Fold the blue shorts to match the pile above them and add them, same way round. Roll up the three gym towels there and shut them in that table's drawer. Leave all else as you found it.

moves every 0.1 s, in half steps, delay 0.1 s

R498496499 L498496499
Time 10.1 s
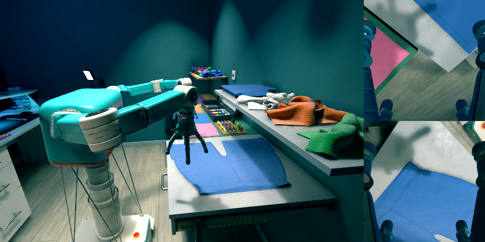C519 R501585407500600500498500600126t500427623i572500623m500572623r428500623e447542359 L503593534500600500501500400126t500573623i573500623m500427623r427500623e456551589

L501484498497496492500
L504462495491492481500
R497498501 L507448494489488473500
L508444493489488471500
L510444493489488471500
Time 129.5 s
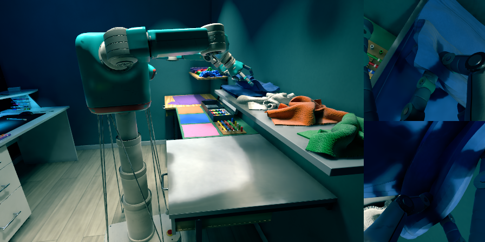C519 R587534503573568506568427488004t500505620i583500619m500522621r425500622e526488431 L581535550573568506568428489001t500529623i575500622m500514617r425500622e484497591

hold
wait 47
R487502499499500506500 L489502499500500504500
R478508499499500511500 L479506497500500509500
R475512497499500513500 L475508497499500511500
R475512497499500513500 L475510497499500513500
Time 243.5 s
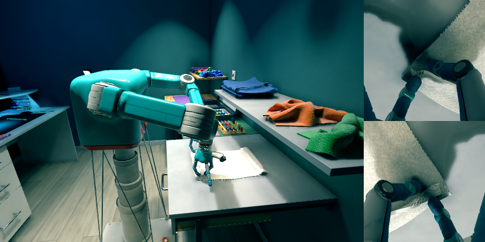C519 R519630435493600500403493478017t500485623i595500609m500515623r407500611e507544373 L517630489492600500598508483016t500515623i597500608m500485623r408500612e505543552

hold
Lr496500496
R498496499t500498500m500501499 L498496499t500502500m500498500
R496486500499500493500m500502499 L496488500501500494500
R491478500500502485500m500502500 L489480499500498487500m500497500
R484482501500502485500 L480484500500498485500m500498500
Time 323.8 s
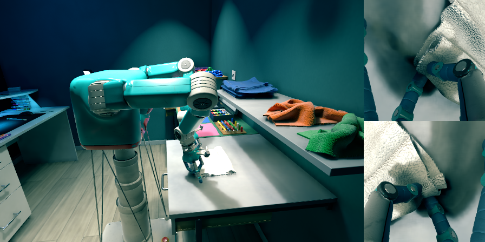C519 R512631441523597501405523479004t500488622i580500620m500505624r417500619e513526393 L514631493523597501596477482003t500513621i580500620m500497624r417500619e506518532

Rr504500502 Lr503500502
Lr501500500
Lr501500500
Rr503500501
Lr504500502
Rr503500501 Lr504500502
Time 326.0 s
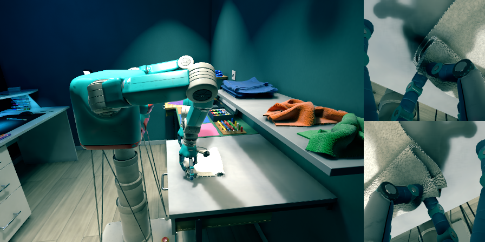C519 R502625440485599498404485475003t500490621i575500621m500506625r425500622e512520391 L499625493485599499598514486002t500512620i575500622m500497624r424500622e506516540

R530496497499500530500 L529494505499500530500
R532498497499500530500 L531498504499500530500
R532498497497500530500 L531498504499500530500
R529500498498500528500e502542514 L529500505498500528500
R528502497499500526500e502538523 L527502504499500526500
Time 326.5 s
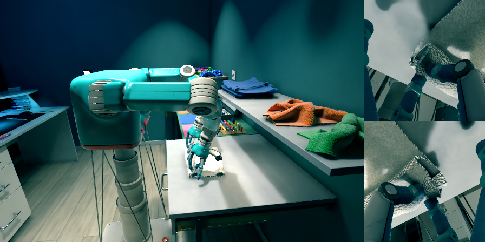C519 R510624440458591497412459476003t500491621i575500621m500507625r425500622e512531388 L507624494458591498590542486002t500511620i575500622m500496624r424500622e507531547

R529504498497500525500e501544527 L528504502499500526500
R530504497497500525500t500523483e499550530 L528504502500500524500
R526506497497500521500e496542531 L525504503500500520500t500479485
R525504498498500514500 L523504502500500513500
R523506498499500511500 L522506504501500512500
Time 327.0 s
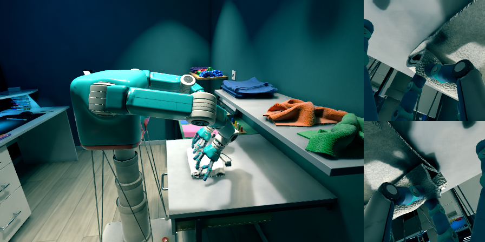C519 R517626440438579496424439477002t500492620i575500621m500507625r425500622e512542396 L514625493439579496578560485001t500510619i575500622m500496625r424500622e506544541

R521506497499500511500 L521506503499500511500
L513502501
R504498497
hold
hold
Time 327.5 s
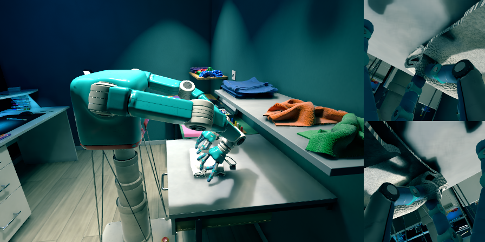C519 R521627440433574496429434477002t500492620i575500621m500508625r425500622e511548401 L519627494433574496574566485001t500510619i575500622m500496625r424500622e505550534

R508498497501502489500t500522484 L505496503502502490500i501500500m500539459
R515496496500502476500t500515490i505500498m500469472r495500498 L514496502504504478500t500486491i506500498m500529472r495500498
R515494496500502471500t500500499i511500494m500491490r488500494 L517494501502502472500t500499500i514500493m500506491r486500492
R515494496501504470500t500489503i515500491m500510497r484500491e507460475 L519494502503502470500t500509503i517500489m500487498r484500491
R520496496500504467500t500487503i512500492m500512498e504454478 L521494503502502468500t500511504i513500490m500485499r486500491
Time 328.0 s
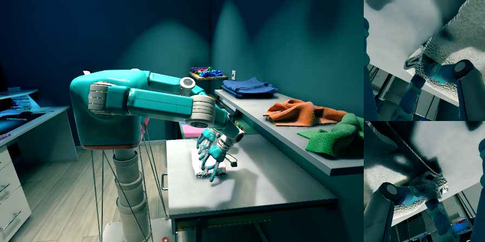C519 R524627440443582497420444477004t500492620i580500620m500509625r420500620e512543397 L521627493443582498581556484003t500510619i582500619m500494624r419500619e506545537

R521494497501500465500t500489503i509500494m500513500r491500493e502454481 L520494500502500463500t500510504m500483501r490500493
R522494499502500463500t500495501i506500496m500508500r494500495 L520494500502500463500t500504501i505500495m500491501
R520494500502500463500t500499500i505500496m500503500 L520494500502500463500m500497500
R518494500502500463500t500501500m500500501 L518492500502500463500t500499499m500501500
R515492500502500463500m500499501r499500499 L513490500502500463500t500499500i505500496
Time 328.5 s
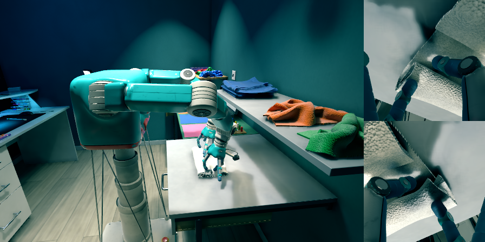C519 R530626440473596498406474478030t500478623i595500609m500521622r405500610e513531392 L528627494473596500595527484029t500521623i591500613m500479623r404500609e507533542

R513490500502500463500t500501500i502500498 L513490500502500463500
R512488499502500463500i503500497e497446516 L512488499502500463500e496442476
R498474499502500463500e494432522 L498474499502500463500e490426464
R480460500501500465500e490438511 L480460500500500467500e487422472
R461470499501500474500i502500498e494466495 L459468498500500476500e488446483
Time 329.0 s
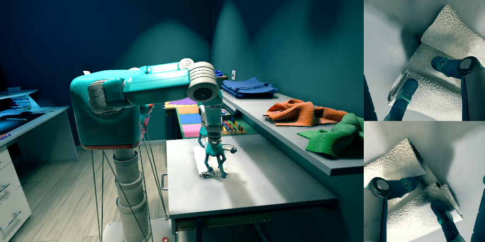C519 R534623440508600500403508478028t500479623i594500610m500521623r404500609e512517394 L532624494508600502598492484027t500520623i596500609m500480623r404500608e506517537

R449488500501500483500 L447488500500500485500e495478497
R445498501500502487500 L445498501501500487500e499496502
R443498500500502487500 L442498502501498487500
R441496499501500487500i502500498 L439498498501498487500
R445496499501500489500 L444498496501500489500
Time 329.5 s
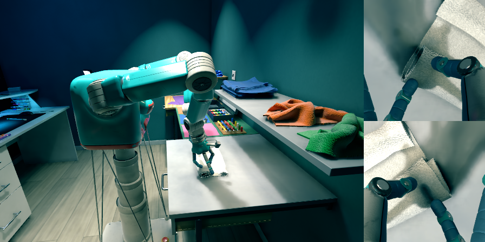C519 R521620440526597500406525478028t500479623i593500611m500520623r404500609e511513394 L519620494525597502596475484027t500520623i596500609m500480623r404500608e504509535

R469498501501500494500 L467498500499500493500
Ri502500498
hold
Ri502500498
R498498499i504500496 L498498499
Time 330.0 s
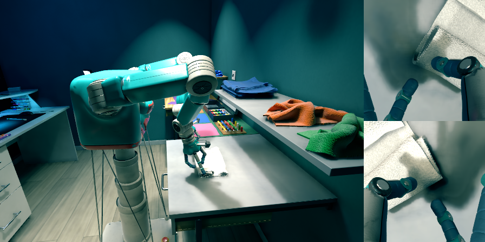C519 R514620440531595501407530478028t500479623i592500612m500520623r404500609e511515394 L512620494531595502594470484027t500520623i596500609m500480623r404500608e505510535

R496508500 L496508498e502508492
R496520500499500497500 L495518496499502497500e503520488
R496524498500498496500 L495524496
R496524500 L497524496
R503522499501500503500 L504522497499500502500
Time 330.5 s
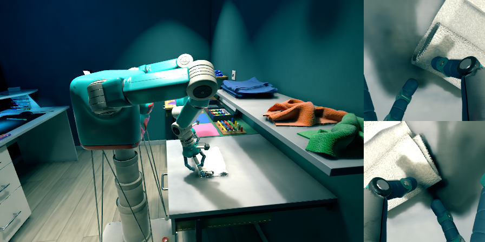C519 R514624440532595501408532477028t500479623i592500612m500520623r404500609e512519394 L511624493532595501594469484027t500520623i596500609m500480623r404500608e505514533

R509520500500500504500 L509520500500500504500
R511518501499500506500 L511520501499500506500
R509518500499500506500 L509518500499500506500
R506510501 L505510498
L503502499
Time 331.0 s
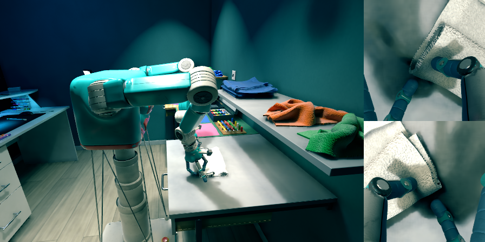C519 R516630440528596501407528477028t500480623i592500612m500520623r404500609e513523395 L514630493527596501595473484027t500520623i596500609m500480623r404500608e506519533

hold
Lt500502501
Rt500504500m500495500 Lt500497501m500503501
R500500500t500505500 L500498500t500496500m500504500
R503500499t500505500m500494500 Lt500495500m500505500
R503498499t500505500m500494500 L500500500t500495500m500506500
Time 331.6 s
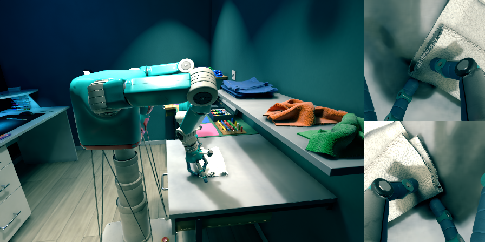C519 R517630440528596501407528477022t500482623i592500612m500518624r404500609e513523395 L514630493528596501595473484022t500517623i596500609m500482623r404500608e506519533

R503498499t500505500m500494500 L500500500t500495500
Rt500505500m500494500 Lt500494500m500506500
R500500500t500506499m500493499 Lt500499499m500506499
R500502500t500501499m500492498 L499502502m500507499
Rm500491498 Lm500507499
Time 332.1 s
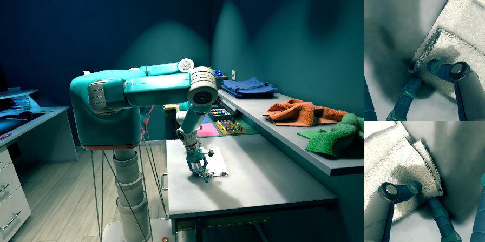C519 R517630440528596501407528477012t500487624i592500612m500512625r404500609e513523395 L515630493528596501595473484014t500514624i596500609m500487624r404500608e506519533

Rm500490499 Lm500507499
Rm500490500 Lm500507499
Rt500506497m500485495 Lm500508500
Rt500519490i502500498m500473479r503500502 Lm500508501
Rt500528481i499500501m500463462r505500504 Lm500509500
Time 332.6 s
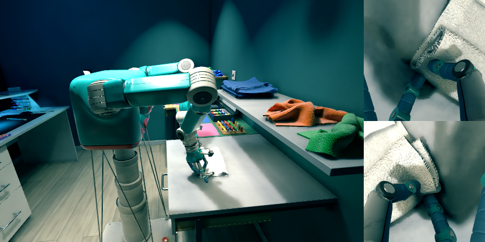C519 R517630440528596501407528477008t500485624i592500612m500506627r404500609e513523395 L515630493528596501595473484009t500515624i596500609m500493625r404500608e506520533

Rt500530478i497500503m500462457r505500504 Lt500492496m500513491r501500501
Ri496500503m500462459r505500504 Lt500481489i498500502m500528476r505500504
Ri496500503r505500504 Lt500473481i495500504m500536461
Ri496500503r506500504 Lt500473480i493500505m500539458r505500504
Rr506500504 Lt500474481i494500504m500539459r505500504
